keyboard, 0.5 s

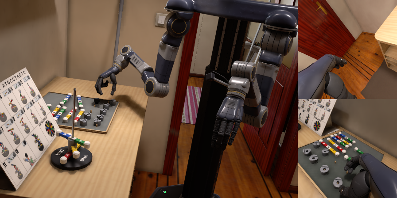R -145 577 1548, 10 92 -37, -96 0 -27, 40, tips 15 19 124, 24 74 125, 7 74 126, -10 40 66, -21 39 60. L 291 466 952, 0 100 0, 41 0 91, 96, tips 15 12 123, 21 -106 124, 4 -106 125, -13 -107 122, -28 -104 102. Base. Camera 1417, 4 35 93, 99 -12 0

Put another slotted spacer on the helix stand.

R> d1 f1 w2
